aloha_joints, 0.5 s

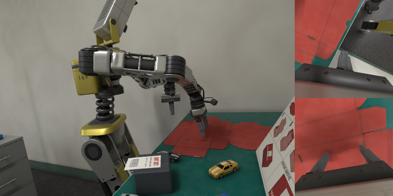R joints 79 -4 -113 70 76 -66 98, 453 54 34, 17 -5 -98, -29 -96 0, 96. L joints 15 59 -37 132 55 -96 -37, 290 247 84, 1 -1 -100, -100 3 -1, 0. Torso joints 451. Base. Camera 365 -880 379, -19 97 -16, 98 17 -13
[0.256, 1.033, -0.644, 2.309, 0.963, -1.675, -0.653, 0.00, 1.381, -0.065, -1.980, 1.226, 1.320, -1.154, 1.715, 0.87, 0.451, 0.000, 0.000, 0.000]

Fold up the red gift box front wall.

[0.265, 0.915, -0.827, 2.185, 0.791, -1.599, -0.896, 0.00, 1.381, -0.064, -1.980, 1.226, 1.320, -1.154, 1.715, 0.87, 0.451, 0.000, 0.000, 0.000]
